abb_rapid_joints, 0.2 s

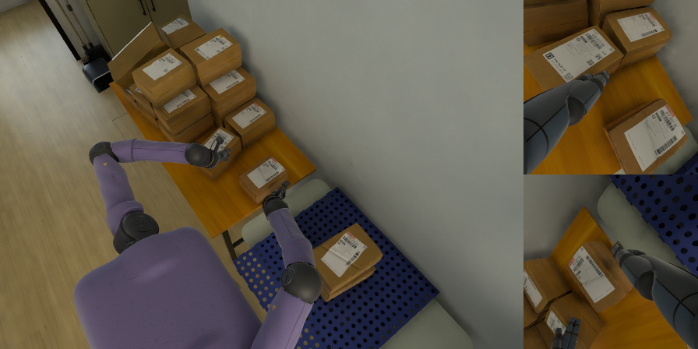R joints 128 -19 -131 74 128 -11 154, 539 251 139, 2 98 -22, 38 -21 -90, 27, tips 51 88 63, 26 130 84, 7 130 84. L joints 65 89 -56 129 65 -64 150, 509 388 126, 55 -58 -60, -13 -77 62, 25, tips 51 -88 63, 26 -129 85, 7 -129 85. Torso joints 199. Camera 232 -241 1198, 27 43 -86, 81 -58 -4
T_ROB_R: MoveAbsJ [127.6,-19.2,-130.5,74.4,127.5,-11.2,153.8], vmax, fine, tool0;
T_ROB_R: g_MoveTo 26.6;
T_ROB_R: Set_thumb [51.5,88.1,63.3];
T_ROB_R: Set_index [26.3,130.4,84.1];
T_ROB_R: Set_middle [7.2,130.4,84.1];
T_ROB_L: MoveAbsJ [65.4,89.5,-56.2,128.6,65.2,-63.6,150.3], vmax, fine, tool0;
T_ROB_L: g_MoveTo 25.2;
T_ROB_L: Set_thumb [50.6,-88.0,63.5];
T_ROB_L: Set_index [26.3,-128.8,85.0];
T_ROB_L: Set_middle [7.2,-128.9,85.0];
Set_torso [198.7];

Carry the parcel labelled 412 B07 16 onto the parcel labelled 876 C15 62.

T_ROB_R: MoveAbsJ [127.5,-19.2,-130.5,74.3,127.5,-11.3,153.8], vmax, fine, tool0;
T_ROB_R: g_MoveTo 26.3;
T_ROB_R: Set_thumb [51.2,88.3,63.5];
T_ROB_R: Set_index [26.3,130.0,83.5];
T_ROB_R: Set_middle [7.2,130.0,83.5];
T_ROB_L: MoveAbsJ [64.3,93.7,-56.7,126.3,68.5,-58.9,145.4], vmax, fine, tool0;
T_ROB_L: g_MoveTo 25.7;
T_ROB_L: Set_thumb [50.7,-88.0,63.5];
T_ROB_L: Set_index [26.3,-129.3,84.4];
T_ROB_L: Set_middle [7.2,-128.1,85.7];
